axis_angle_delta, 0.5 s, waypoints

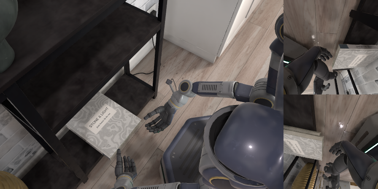R 389 9 213, 44 89 -7, -17 0 -99, 55, tips 15 12 124, 21 82 126, 4 82 125, -12 83 122, -27 85 109. L 388 204 213, 69 -71 -12, 17 0 99, 55, tips 15 -12 124, 21 -82 126, 4 -82 125, -12 -82 122, -27 -85 109. Camera 131 413 1189, 32 -44 -84, -81 -59 0

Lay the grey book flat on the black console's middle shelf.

right position: 0.3 0.0 -4.1; rotation: -0.10 -0.63 -0.77 0.6; thumb: 0.0 0.0 0.0; index: 0.0 0.0 0.0; middle: 0.0 0.0 0.0; ring: 0.0 0.0 0.0; little: 0.0 0.1 0.0
left position: 0.3 0.0 -4.1; rotation: -0.08 -0.37 0.93 1.1; thumb: 0.0 0.0 0.0; index: 0.0 0.0 0.0; middle: 0.0 0.0 0.0; little: 0.0 -0.1 0.0
